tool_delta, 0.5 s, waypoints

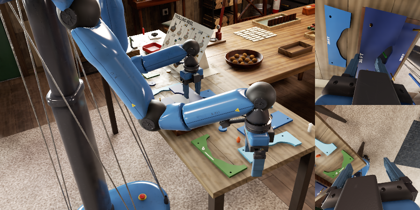R 233 652 670, 0 100 0, -6 0 -100, 94. L 101 731 1207, 0 100 0, -90 0 -44, 50. Base. Camera 830, -4 54 84, 100 8 0

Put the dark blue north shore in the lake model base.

R500500500 L500499508500500500490 B500500500
